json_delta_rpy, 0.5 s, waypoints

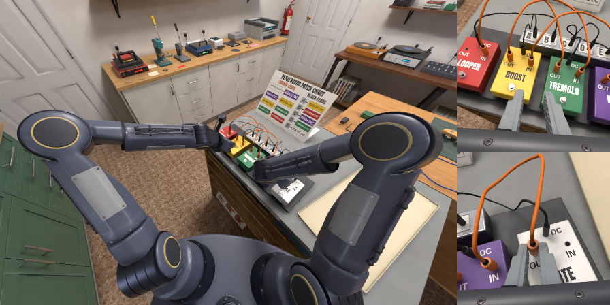R 435 -205 98, 40 -59 -70, -82 -57 1, 12. L 530 62 178, 60 -38 -71, -54 -84 0, 25. Base. Camera 49 10 688, 64 8 -77, 12 -99 0

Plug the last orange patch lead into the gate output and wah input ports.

{"right": {"position": {"x": -1.4, "y": 1.4, "z": -23.7}, "rotation": {"roll": 0.4, "pitch": 0.3, "yaw": 0.1}, "grip": 0.00}, "left": {"position": {"x": 0.2, "y": -0.2, "z": -0.2}, "rotation": {"roll": 0.1, "pitch": -0.1, "yaw": -0.8}}, "base": {"forward": 0.2, "left": 0.1, "turn_left": 0.0}}
